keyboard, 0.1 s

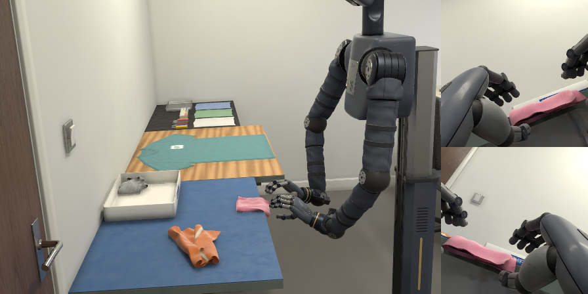R 165 744 1951, -85 28 -45, -31 -95 -1, 44, tips 15 18 124, 21 76 126, 4 77 126, -12 77 122, -28 79 109. L 167 745 1838, -87 28 41, 31 95 1, 44, tips 15 -17 124, 21 -76 125, 4 -77 125, -13 -77 122, -28 -79 109. Base. Camera 748, -1 26 97, 100 6 0

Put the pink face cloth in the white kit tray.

R> a4 f2 s1 L> a4 f2 w1 x1
